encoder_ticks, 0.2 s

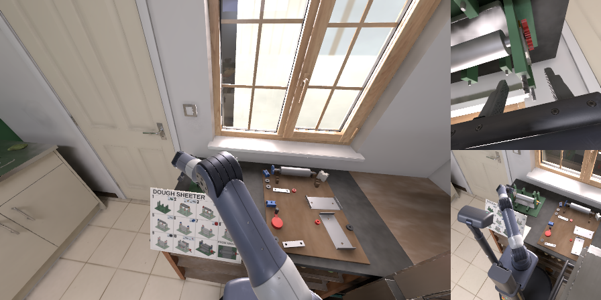R joints -43 61 53 -42 40 -113, 647 413 186, 66 2 -75, -4 100 0, 62. Torso joints 559. Base. Camera 27 164 798, 78 8 -61, 10 -99 0
1562,2739,2654,1574,2505,761,62,559,0,0,2048

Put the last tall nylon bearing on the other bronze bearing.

1578,2712,2633,1614,2540,706,62,559,0,0,2048
